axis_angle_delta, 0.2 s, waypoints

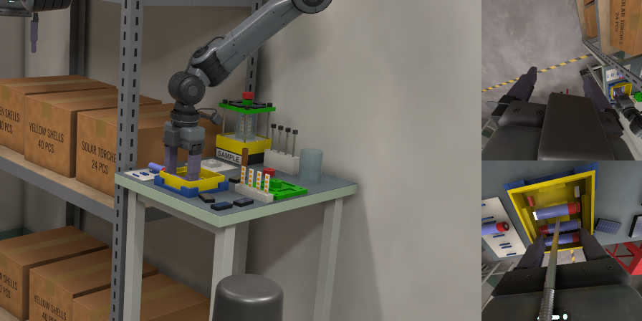R 180 -114 815, 0 0 -100, -86 -51 0, 69. L 392 279 1072, 0 0 -100, 0 -100 0, 94. Base. Camera -1610 219 1339, 94 -25 -25, -24 -97 8

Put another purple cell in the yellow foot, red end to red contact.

right position: 0.0 0.0 0.7; rotation: -0.95 0.19 -0.26 0.1; gripper: 6.5
left position: 0.0 0.0 0.0
base: 0.0 0.0 0.0
